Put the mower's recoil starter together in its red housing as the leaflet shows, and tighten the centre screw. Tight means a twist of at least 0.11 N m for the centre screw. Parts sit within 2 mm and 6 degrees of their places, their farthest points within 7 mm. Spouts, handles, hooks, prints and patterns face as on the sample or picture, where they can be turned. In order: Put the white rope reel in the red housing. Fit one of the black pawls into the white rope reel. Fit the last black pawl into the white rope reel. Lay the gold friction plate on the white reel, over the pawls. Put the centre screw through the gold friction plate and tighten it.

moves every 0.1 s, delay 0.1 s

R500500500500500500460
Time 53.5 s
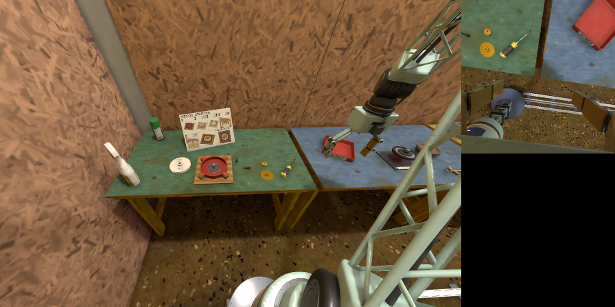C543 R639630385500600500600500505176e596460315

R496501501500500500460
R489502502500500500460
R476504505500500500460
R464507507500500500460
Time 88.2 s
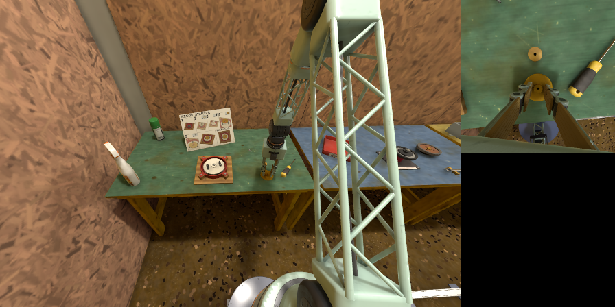C543 R560690409500600500598500480035e558495369

R500500500500500500479
hold
hold
hold
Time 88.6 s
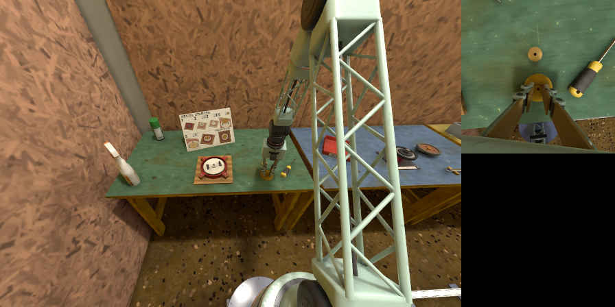C543 R560690409500600500598500480024e558495369

hold
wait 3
R499496500
R498490500
R494479501500501500500
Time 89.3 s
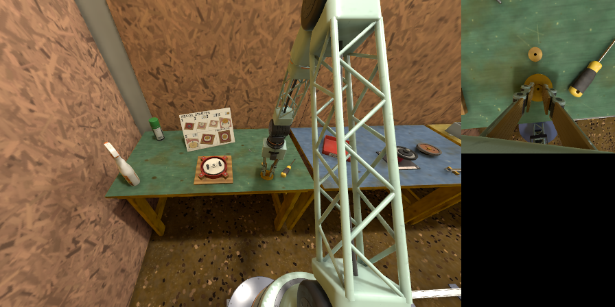C543 R560689409500600500598500480024e558493368

R489471502500502500500
R478467503500504500500
R467469505500505500500
R455478506499507500500
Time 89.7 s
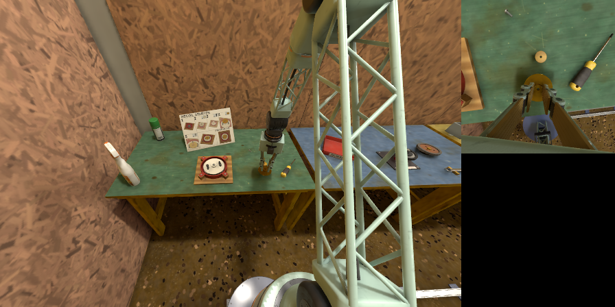C543 R551676410501600501597500475024e551485360

R447487508499509501500
R440495509500510501500
R436498509501510502500
R434500509501510502500
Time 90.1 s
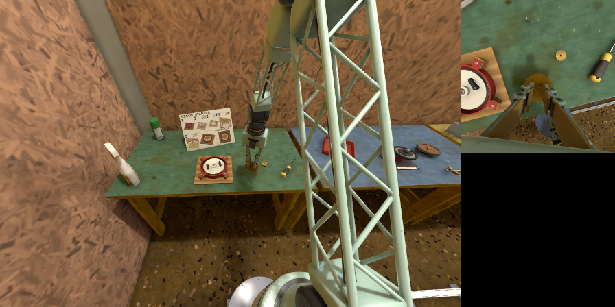C543 R527672414502600500592498462024e535484358

R435501509500510502500
R435500509500511502500
R435500509501511502500
R436501509501510502500
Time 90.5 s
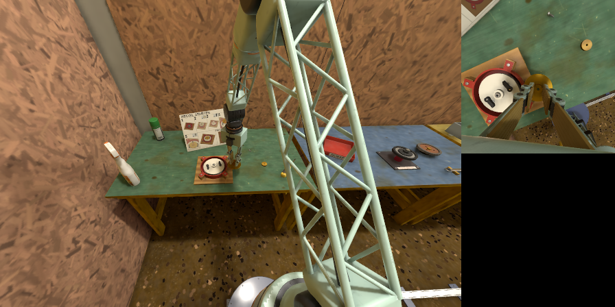C543 R500672417502600500585498448024e517488357

R438503509501510502500
R447505508500509502500
R458506506501507503500
R473507503501504503500
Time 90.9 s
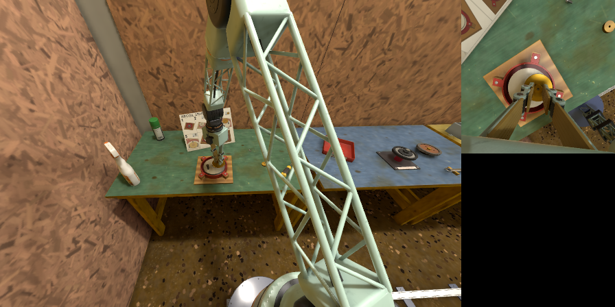C543 R477674421502600499578498437024e504494358

R485506502
R495503501500501502500
hold
hold
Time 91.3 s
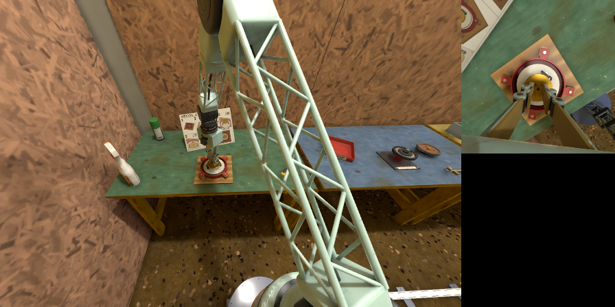C543 R473676421500600500577500436024e502495358

R500500500
hold
hold
hold
